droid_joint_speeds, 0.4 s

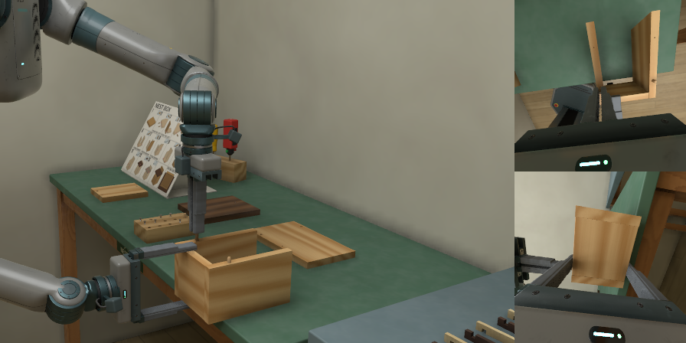R joints -22 4 2 93 123 -35 -33, 479 -164 61, 88 47 -1, -1 0 -100, 119. L joints 66 2 -92 92 66 -88 119, 493 -114 154, 0 0 -100, 48 -87 0, 6. Torso joints 880. Base. Camera 525 -1381 599, 7 97 -25, 100 -7 3

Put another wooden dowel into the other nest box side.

[0.00, 0.00, 0.00, 0.00, 0.00, 0.00, 0.00, 0.15, -0.03, 0.00, -0.01, -0.03, -0.03, 0.03, -0.02, 1.00, 0.000, 0.000, 0.000, 0.000]
